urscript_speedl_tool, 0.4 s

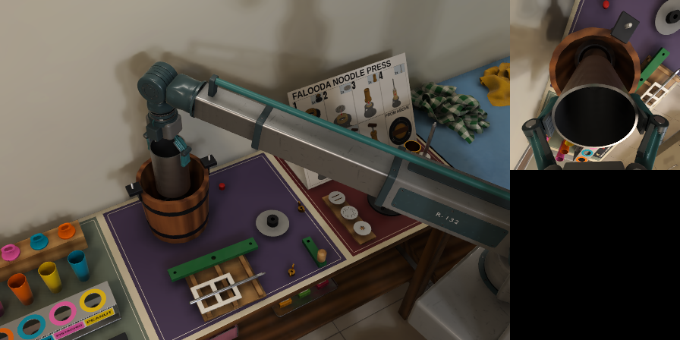R -203 973 954, 0 100 0, 85 0 -53, 89. Base. Camera 1234, 1 73 68, 100 -1 0

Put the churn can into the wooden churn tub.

speedl(in_tool([0.002, 0.000, 0.193, 0.00, 0.00, 0.00]), a=5)
rq_move(43)
set_base([0.000, 0.000, 0.000])
